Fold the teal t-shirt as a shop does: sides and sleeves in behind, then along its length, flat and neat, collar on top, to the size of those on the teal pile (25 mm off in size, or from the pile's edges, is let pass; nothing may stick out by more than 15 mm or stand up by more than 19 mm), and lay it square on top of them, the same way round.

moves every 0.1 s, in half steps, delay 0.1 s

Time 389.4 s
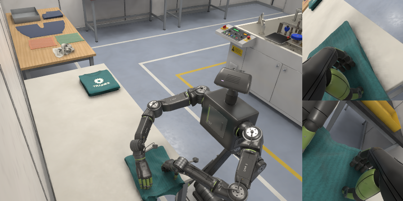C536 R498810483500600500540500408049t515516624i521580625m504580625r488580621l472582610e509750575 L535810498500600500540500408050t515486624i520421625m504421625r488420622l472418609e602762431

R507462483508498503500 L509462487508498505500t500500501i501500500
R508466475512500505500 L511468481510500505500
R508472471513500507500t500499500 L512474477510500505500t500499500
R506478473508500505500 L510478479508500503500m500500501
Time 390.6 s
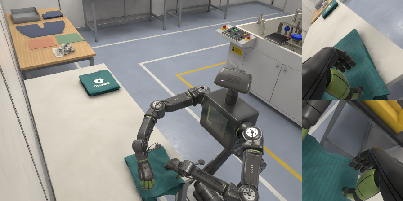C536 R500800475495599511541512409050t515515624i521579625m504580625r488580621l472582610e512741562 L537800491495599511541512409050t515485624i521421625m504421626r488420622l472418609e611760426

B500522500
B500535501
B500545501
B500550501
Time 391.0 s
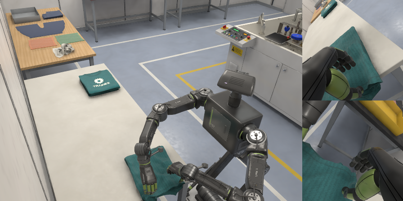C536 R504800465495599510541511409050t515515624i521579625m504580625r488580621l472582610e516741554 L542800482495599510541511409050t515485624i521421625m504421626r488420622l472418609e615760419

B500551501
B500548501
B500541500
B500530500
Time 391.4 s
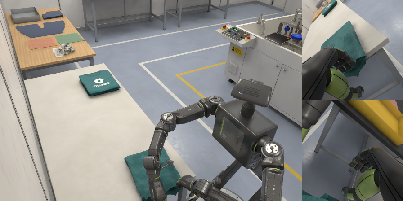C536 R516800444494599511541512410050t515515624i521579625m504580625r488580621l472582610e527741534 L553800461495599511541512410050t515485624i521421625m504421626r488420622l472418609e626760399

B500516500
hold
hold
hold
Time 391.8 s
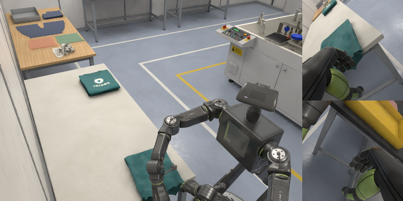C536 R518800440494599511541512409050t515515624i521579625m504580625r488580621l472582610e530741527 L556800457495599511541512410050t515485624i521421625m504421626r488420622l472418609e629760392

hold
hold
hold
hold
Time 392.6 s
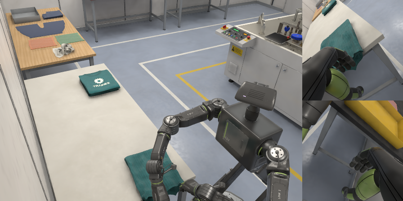C536 R518800440495599510541512409050t515515624i521579625m504580625r488580621l472582610e531741527 L556800457495599510541512410050t515485624i521421625m504421626r488420622l472418609e630760392

R504502502509496509500 L504504504509496509500
R506506504515496515500t500494500 L506508506515496515500
R506510506520494521500r500502500l500503500 L507510510520494521500
R506512506520492523500 L507512510522492522500
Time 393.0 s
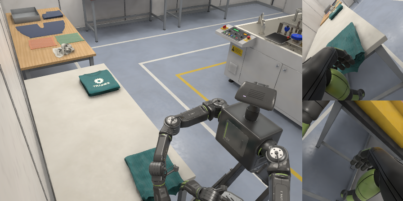C536 R518802440485597519542523412063t515508624i521586625m504586625r487586621l473585610e532739524 L556802458485597519542523412063t515492624i521414625m504414626r488414622l472411609e635762391

R504514506520492523500l500503499 L507514510522492522500
R504516506522492520500 L507518512520494523500
R504516506522494520500l500501500e521510464 L507518512520494523500e525520508
R504518506522494522500e522520468 L507518510522494522500e543536515
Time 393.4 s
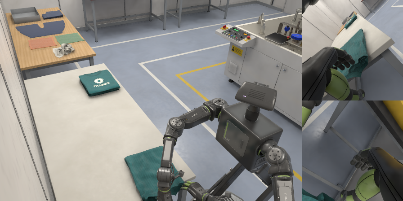C536 R518805442468589532541544420064t515507624i521586625m504586625r487587622l473589609e536737517 L557805460468589532541544420063t515492624i521414625m504414626r488413622l472411609e646769392

R505520508522492522500e524524470 L507520510522492522500
R504520506522492520500e529522464 L507522512522492520500
R504524506522492520500e531524466 L505522512522494520500
R504524506522492520500e533526465 L505524512524492522500
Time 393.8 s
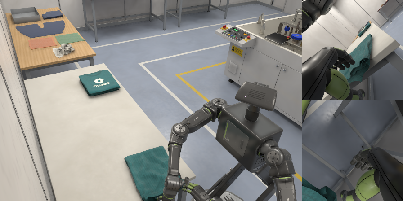C536 R518809443452576544537562431064t515507624i521586625m504586625r487587622l473589609e541741511 L557809462452577543537562431063t515492624i521414625m504414626r488413622l472411609e655778397

R505528508524492520500e539532463 L507528512524492520500
R503528508524492520500e544534467 L505528512522492520500
R503528508522492520500e544534467 L505530512520492521500
R503524508517494517500e538528473 L505526510517494517500
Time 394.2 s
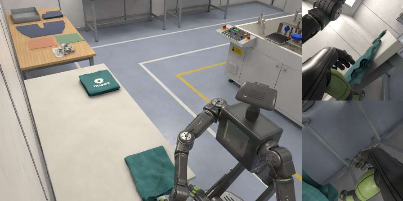C536 R518815444439560552529578445064t515507624i521586625m504586625r487587622l473589609e549748503 L558815465439560552530578445063t515492624i521414625m504414626r488413622l472411609e663792409

R504516506511496511500e529522480 L505516508513496513500
R502508504506498506500 L502508504
L500502504
hold
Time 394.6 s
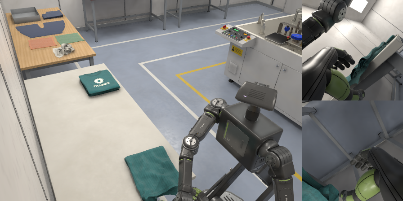C536 R518818445433550555525584452064t515507624i521586625m504586625r487587622l473589609e555753499 L558818466433551554525584452063t515492624i521414625m504414626r488413622l472411609e666800419

hold
R497496508t500495500i500506500m500505500r500505500l500505498 L496496506t500505500i500495500m500495500r500495500l500496499
R491492513t500488500i500512500m500512500r500512500l500509497 L491492511t500513500i500488500m500488500r500488500l500490496
R485490517e482506521 L485490517
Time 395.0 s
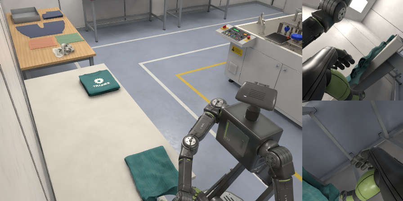C536 R518818445433550555525584452070t515505624i521590625m504589626r487590622l473591609e554752499 L558818466433551554525584452069t515495624i521411625m504411626r488410622l472408608e666800419

R482490521498500500500l499506497e476512524 L482490521t500507500
R478492524e478512526 L480490524500498502500
R478490524l500501500 L480492524
R480494524l500501500 L478496522500500500500
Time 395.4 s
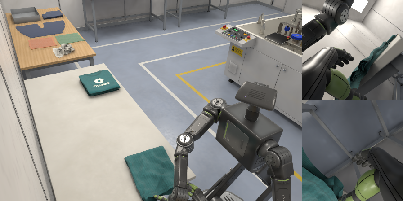C536 R513816449433551554525584452088t515495624i521598625m503598625r487599622l472598605e549754504 L553816470433550554525584452088t515505624i521402625m504402626r488402622l473405607e662801420

R480496524 L478496522
R480498524 L478498522
R480498524 L475500520
R480498524 L475498520
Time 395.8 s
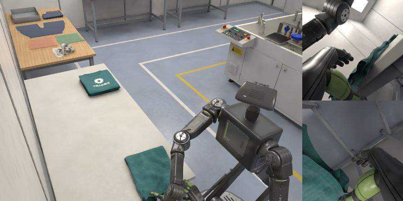C536 R508816454433551554525584452088t515495624i521598625m503598625r487599622l472599605e545754509 L548816475433550554525584452088t515505624i521402625m504402626r488402622l473405607e657803422

R482498523 L478498522
R482496525 L480498522
R482496525 L480498526e476502506
R482496527 L482498527
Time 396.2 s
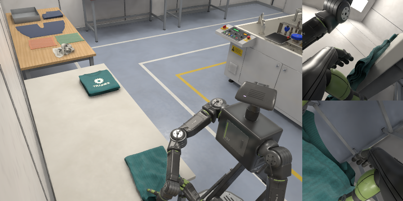C536 R504816459433551554525584452088t515495624i521598625m503598625r487599622l472599605e541754514 L543816479433550554525584452088t515505624i521402625m504402626r488402622l473405607e652805424

R484496527 L482496525
R484496529 L484496525
R484496529 L486496525
R490496523 L492496523
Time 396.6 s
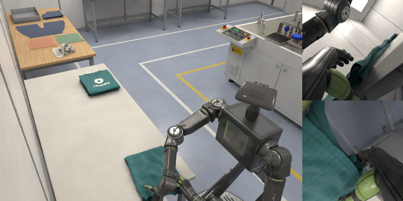C536 R500816465433551554525584452088t515495624i521598625m503598625r487599622l472599605e537754519 L539816484433550554525584452088t515505624i521402625m504402626r488402622l473405607e647805426

R493496517 L495496516
R497496510 L497496508
L500498504
Ri499499501
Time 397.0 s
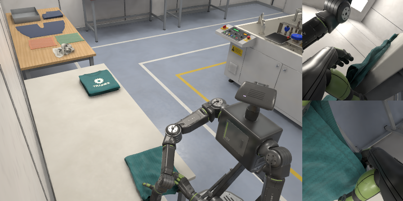C536 R499816467433551554525584452089t515495624i521599625m503598625r487599622l472599605e535753523 L537816487433551554525584452088t515505624i521402625m504402626r488402622l473405607e645806428

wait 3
Ri500498500
hold
Ri500498500
Rt500503500m501498500r500498500l500498501 Lt500498500i500503500m500502500r500502500l500502501
R504498496t500513500i500499500m501488500r500488500l501490504 L502500498t500488500i500513500m500511500r500512500l500513502
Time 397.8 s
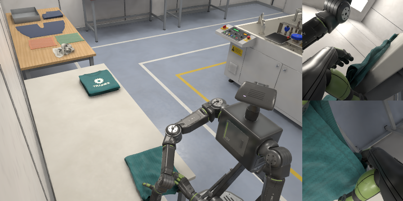C536 R498816467433551554525584452089t515495624i521599625m504598625r487599622l472599605e535753523 L538816487433550554525584452088t515505624i521402625m504402626r488402622l473405607e645806428

R507498489500498500500r500488500 L506500494t500488500m500511500
R509494487t500512500m500503500r500488500l500490502 L506498494t500489500i500512500m500511500r500511500l500507501
R508492493t500501500i500497500m499500500r500499500l500498501 L506494496t500490500i500506500r500505500l499502500
R504488498t500506500i500492501m500497500r500501500 L504488498t500496500i500505500m500505500r500505500
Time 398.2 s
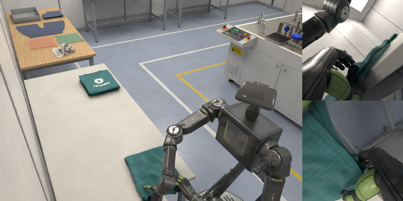C536 R500815465433551554525584452071t515509624i521598625m504593626r487585622l473587609e536753521 L538816486433551554525584452061t515492625i521417625m504415626r488415622l473417609e646806427

R502484500t500504500i500493500m500493500r500495500l500495500 L502484500t500497500m500505500r500505500l500501500
R502482500i500488500m500489500r500495500l500496500 L500482502m500501500r500507500l500503500
R502482502t500502500i500490500m500495500r500495500l500497499 L502482502t500493500i499504500m500502500r500506500l500504500
R502482500i500495500m500495500r500498500l500498499 L502482500t500499500i500501500r500502500l500502500e497490482
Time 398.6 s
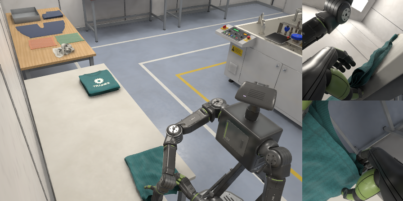C536 R500812464433551554525584452057t515513624i521586626m504583626r487582622l473584609e536752520 L538813485433550554525584452053t515487625i521421625m504419626r488422622l472420609e646805426

R502480500t500501500i500496500m500497500l500498500 L502482498t500499500i500499500
R502482500t500505500r500496500l500496500 L502482500t500502500i500498500r500497500l500497500
R500484502t500509499i500495499m500497499r500496500l500496500 L502484502
R500488504t500499500i500498500m500499500r500501500l500501500 L500488504
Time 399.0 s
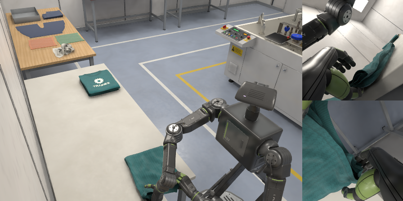C536 R500809464433551554525584452049t515516624i521580626m504580626r487578622l473580609e535750520 L539809485433550554525584452050t515486625i521421625m504420626r488422622l472420609e645803423

R498492506t500496500r500502500l500502500 L498492504
L498494504
R500496504 L500496504
R502496502
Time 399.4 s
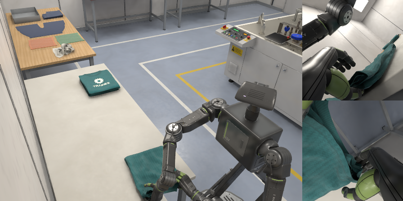C536 R500808465433551554525584452050t515514624i521579626m504579626r487579622l472581609e535749521 L538808485433551554525584452051t515486625i521421625m504420626r488421622l472419609e645803422

hold
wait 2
R500500504t500505500i500495500m500494500r500495500l500494500 L500500502500500498500t500494500i500505500m500506500r500505500l500505500
R498502506500502500500
R498502506t500505500i500495500m500494500r500495500l500494500 L500500504i500505500m500506500r500505500l500505500
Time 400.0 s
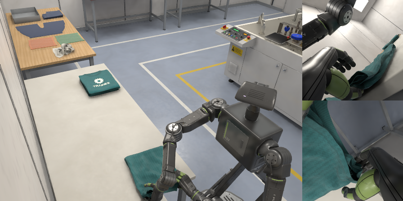C536 R500808465433551554525584452045t515516624i521577626m504576626r487577622l472578609e535749521 L538808485433551554526584452045t515484625i521423625m504423626r488423622l472421609e645802422

R500502504t500504500i500494500m500494500r500495500l500495500 L502502504t500495500i500505500m500506500r500505500l500505500
R500502504t500504500i500494500m500494500r500495500l500495500 L502502504t500495500i500505500m500506500r500505500l500505500
R500502504t500504500i500494500m500494500r500495500l500495500 L500502502t500495500i500505500m500506500r500506500l500505500
R500502504t500504500i500494500m500494500r500495500l500495500 L500502502t500495500i500505500m500506500r500506500l500505500
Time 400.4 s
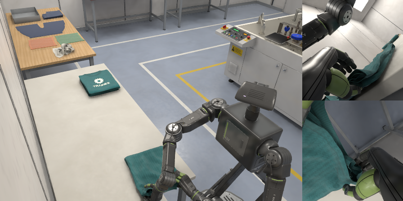C536 R499808465433551554525584452033t515521624i521570626m504568626r487571622l472571609e535750521 L539809485433551554526584452033t515478625i521430625m504431626r488430622l472428609e645803422

R500502504t500504500i500494500m500494500r500495500l500495500 L500502504t500495500i500505500m500506500r500506500l500505500
R500502502t500504500i500494500m500494500r500495500l500495500 L500502502t500495500i500505500m500506500r500506500l501505500
R502502502t500504500i500494500m500494500r500495500l500495500 L502504502t500494500i500505500m500506500r500506500l501506500
R502502500t500505500i500494500m500494500r500495500l500495500 L502504500t500494500i500505500m500506500r500506500l500505500
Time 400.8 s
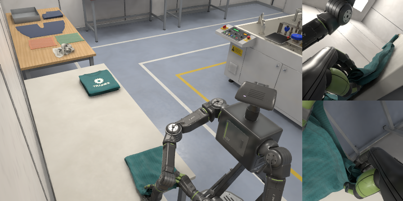C536 R499809465433551554525584452021t515526624i521562626m504561626r487564622l472565609e535750521 L538810486433551554525584452020t515472625i521436625m504438626r488437622l472434609e645803423

R502502500t500505500i500493499m500494499r500495500l500495500 Lt500494500i500505500m500506500r500506500l500505500
R502502502t500505500i500493499m500494499r500495500l500495500 L502502500t500494499i500505500m500506499r500506500l500505500
R502502502t500505500i500494500m500494500r500494500l500495500 Lt500494499i500505500m500506499r500506500l500505500
Rt500505500i500495500m500495500r500494500l501495500 L502502500t500494500i500506500m500506500r500506500l500505500
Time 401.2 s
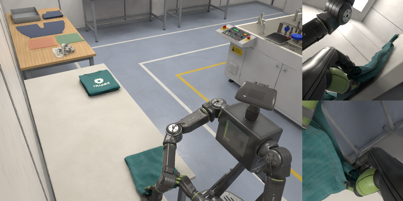C536 R500810465433551554525584452008t515531625i521555625m504553625r487558622l472559609e535751521 L539811485433551554526584452007t515465625i521442626m504446626r488445622l472441609e645803423

R502500500t500506500i500494499m500495500r500494500l501495500 Li500506500m500505500r500506500l500505500
R502500500t500508499i500493498m500495499r500494500l500495500 L502500500t500493499i500507499m500506499r500506499l500506500
Rt500505499i500497499m500498499r500494500l500494500 Lt500497498i500508498l500506500
Rt501514496i499492498m500496498 Lt500493498i500506498m500503498
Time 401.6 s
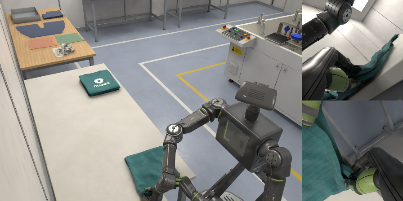C536 R500811465433551554525584452004t515532626i521553626m504550626r487550622l472552609e535751521 L539811485433551554526584452004t515466626i521446626m504449627r487452622l472448610e646804423

Rt502522492i499487495m501493496 Lt501485496i499506497m500504497
Rt502527490i499484494m501492496 Lt502478494i499509497m500505497
Rt502526490 Lt502475492i499511496m500507497
Ri497486494 Li499513495
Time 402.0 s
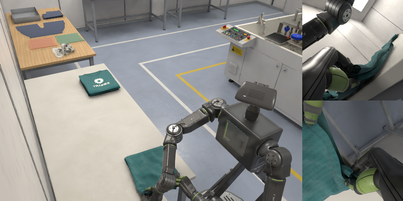C536 R500811465433551554525584452002t516534625i524552626m504550626r487547622l472549609e535751521 L539811485433551554526584452003t515465626i521445627m504448626r487453621l472451609e646804423

Rt502527490i495486494m501491496 Lm501508496
Ri496486494
Ri499485494
hold
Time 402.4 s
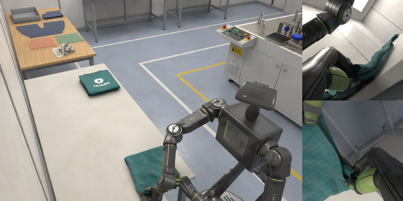C536 R500811465433551554525584452002t515534625i520552626m504550627r487547622l472549609e535751521 L539811485433551554526584452003t515465626i522445626m504448627r487453622l472451609e646804423

hold
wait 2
R500488502498500500500 L500488504498500500500
R502476504496500498500 L500478506496500498500
R502464504494500498500 L500466506494500498500
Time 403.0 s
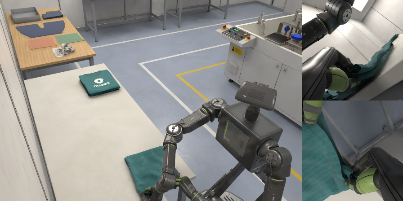C536 R500810465433551554525584452002t515534625i522552626m505550627r487547622l472549609e535751521 L539810485433551554525584452003t515464626i522445626m504448627r487453622l472451609e645803423

R502456504494498496500 L502458506492500497500
R502452504490498495500 L502454506490500495500
R504452506488500495500 L502452506488500495500e461432431
R504452506488500495500 L504454506486500495500e454414425
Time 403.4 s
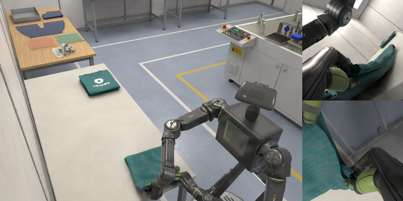C536 R500802465434556550528580447002t515534625i522552626m505550627r487547622l472549609e532747525 L539803486435556551528580447003t515465626i522445626m504448627r487453622l472451609e641796413

R504452504488500495500 L504456506488500495500e448396428
R506452504487500493500 L507454508487500493500e439378436
R506452506485500493500 L507454508485500493500e436362449
R506452506486498495500 L509452507486500495500e439354463
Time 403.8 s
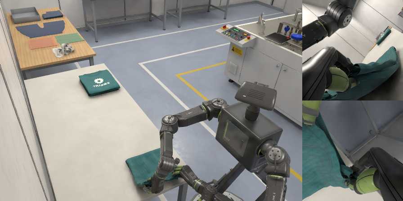C536 R501792465437564545532573440002t515534625i522552626m505550627r487547622l472549609e529743531 L540793486437563545531573440003t515465626i522446626m504448627r487453622l472451609e630773398

R506454506486498495500 L508456505483500493500e446356480
R506452504483500493500 L508456505483500493500e456366495
R508454503483500493500t502526490 L508456503483500493500
R508464503488498495500 L508464503485500493500
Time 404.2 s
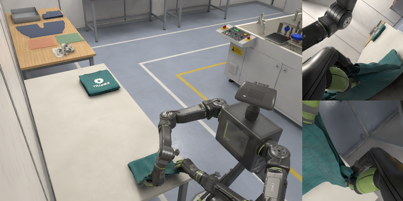C536 R502782465440571536535564432002t515534625i522552626m505551627r487547622l472549609e527739537 L541784486440571537535565432003t515465626i522446626m504449627r487453622l472451609e619742393

R506474502492498497500 L506474502490498497500
R502484502496500498500 L504486502494500498500
R502494500
R502498500
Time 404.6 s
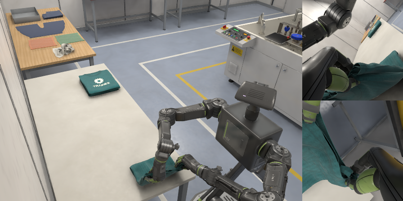C536 R503777466442575530538558428002t515534625i522552626m505551627r487547622l472549609e526738540 L542779486442575531537558428003t515465626i522446626m504449626r487453622l472451609e616726394

hold
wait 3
R502498500
hold
hold
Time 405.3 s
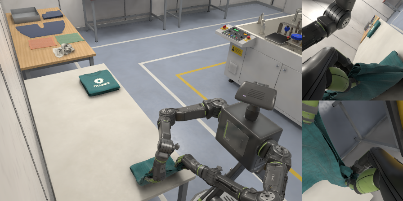C536 R503777465442575531538558428002t515534625i522552626m505551627r487547622l472549609e526738539 L542779486442576531537558428003t515465626i522446626m504449626r487453622l472451609e615726394

R502498502
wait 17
R504488504496500498500 L504488502496500498500
R506476504492500497500 L506476504494498496500
R506462506488500495500 L508464505490498495500
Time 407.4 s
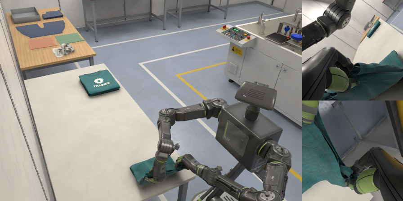C536 R504776465442576530538557428002t515534625i522552626m505551627r487547622l472549609e526738540 L542778486443576530538557427003t515465626i522446626m504449626r487453622l472451609e615724395

R508452505486500495500 L510458505486500495500e499394536
R510450505483498493500 L512454505481500493500
R510450503483498493500 L512452501481498493500
R510448503483500493500 L512452501483498493500e522400552
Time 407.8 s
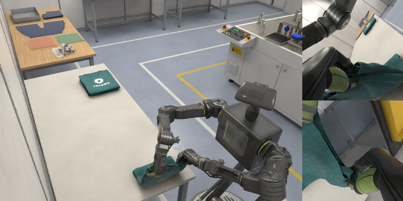C536 R505768465446581521541548422002t515534625i522552626m505551627r487547622l472549609e525736544 L544770486446581522540548422003t515465626i522446626m504449626r487453622l472451609e615703402

R512450501483500493500 L514454499483498493500e526406558
R512452499483500493500 L514454499481498493500e532416558
R514452497483500493500 L514454499481498493500e538430553
R514452497483500493500 L514454497483500493500e542440549
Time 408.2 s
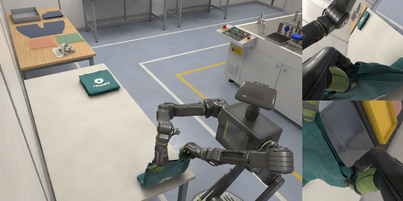C536 R508757465450586510543535417002t515534625i522552626m505551627r487547622l472549609e524733547 L546760485450586510544536417003t515465626i522446626m504449626r487453622l472451609e621682414

R514452495483498493500 L514454493483500493500
R515454491481498493500 L515456489481498491500
R515456487481500493500 L517456487479498492500
R517458485481500491500 L519458485479500492500
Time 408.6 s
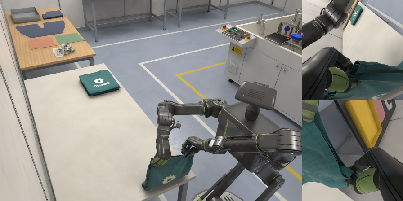C536 R511747463455589498546522414002t515534625i522552626m505551627r487547622l472549609e524732549 L549751483455589499546522414003t515465626i522446626m504449626r487453622l472451609e631670424

R519460481481500491500 L519462483481500491500e533488506
R515468483483500493500 L515470483485500493500e522496496
R511478487490500497500 L511478485490500495500e516498495
R508488493494500498500 L506488494494500498500e508500497
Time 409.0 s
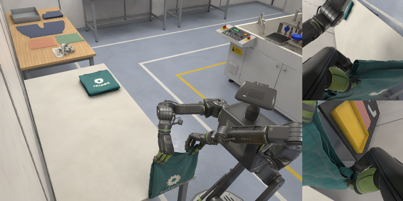C536 R514739459461591486546507412002t515535625i522552626m505551628r487547622l472549609e524731549 L553743479460591487547507412002t515465626i522446626m504449626r487453622l472451609e638667427

hold
L502498502
hold
hold
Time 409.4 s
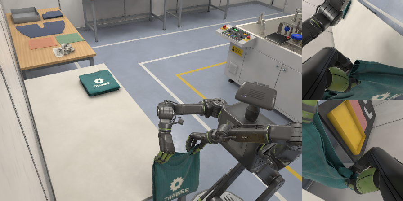C536 R515738458461591484546504411002t515535625i522552626m505551628r487547622l472549609e524731549 L553742478461591484547505412002t515465626i522446626m504449626r487453622l472451609e640667427

R502496500 L504496500
R502486500e500484500 L504486500e498488498
R502470502e500468500 L502470502e498472500
R502454502e500458500 L502456502e498462500
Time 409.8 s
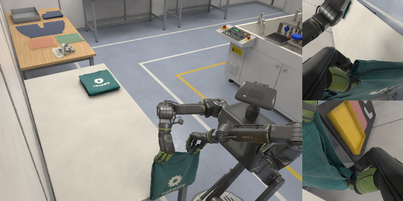C536 R515737458461591484546504411002t515535625i522552626m505551628r487547622l472549609e524730549 L554741478461591484547505412002t515465626i522446626m504449626r487453622l472451609e640666426

R502448502e502452496 L502448502e502460498
R502450502e502454496 L502448502e500460498
R502456502e500458498 L502454502e498460498
R502458500e500458498 L502458500e498460498
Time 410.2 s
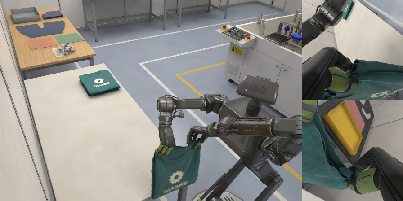C536 R515727458461591484546504411002t515535625i522552626m505551628r487547622l472549609e524720549 L553730478461591484547505412002t515465626i522446626m504449626r487453622l472451609e640657426

R502460500e500460498 L502460500e498460500
R502462502e500464498 L502464502e496460500
R502472502e500470500 L504474502e492462503
L504488502
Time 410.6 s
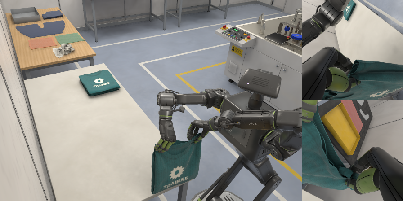C536 R515718458461591484546504411002t515535625i522552626m505551628r487547622l472549609e524712548 L553722478461591485547505412002t515465626i522446626m504449626r487453622l472451609e640648426

hold
hold
hold
hold
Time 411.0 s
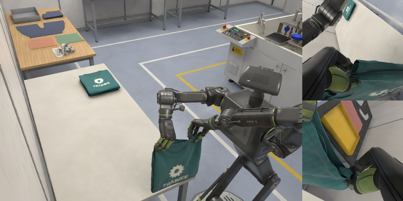C536 R514717458461591484546504411002t515535625i522552626m505551628r487547622l472549609e524710549 L553721478461591484547505412002t515465626i522446626m504449626r487453622l472451609e640645427

hold
hold
hold
hold
